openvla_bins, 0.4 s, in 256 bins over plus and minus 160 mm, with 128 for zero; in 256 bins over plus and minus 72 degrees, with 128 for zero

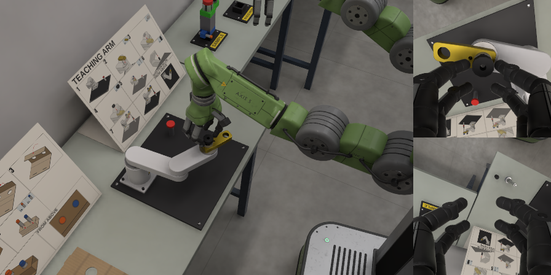R 172 -382 1350, -1 61 79, -5 79 -61, 38, tips 18 -27 146, 18 27 147, -18 26 146, -18 -26 147. L -7 -9 1194, 0 61 79, -75 53 -40, 32, tips 18 24 147, 18 -24 147, -18 -21 146, -18 21 146. Base. Camera 1155, 0 -61 -80

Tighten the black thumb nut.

128 128 128 128 128 128 76 128 128 128 128 128 128 128 128 128 128 128 128 124 138 121 128 74 56 64 128 128 128 128 128 128 128 127 129 128 129 128 128 128 128
